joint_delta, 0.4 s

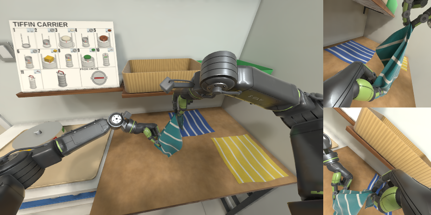R joints 101 45 -67 124 -106 98 -111, 430 -130 1067, 8 2 -100, 99 11 8, 0, tips 18 40 122, 23 56 123, 3 45 124, -10 43 56, -22 42 51. L joints 71 30 -79 88 126 -50 5, 427 -54 899, -64 -51 -57, -63 78 1, 0, tips 14 -38 126, 23 -49 125, 3 -48 126, -10 -40 60, -21 -40 55. Torso joints 333. Base. Head -9 34. Camera 110 -14 1320, 81 -12 -57, -15 -99 0

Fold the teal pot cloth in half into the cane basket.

R499502500503498499500500t498509497i499498499m502493496r500500500l501499501 L509508493515487510516500t503479493i497510496m502509495r499498497l500499497 B500500500
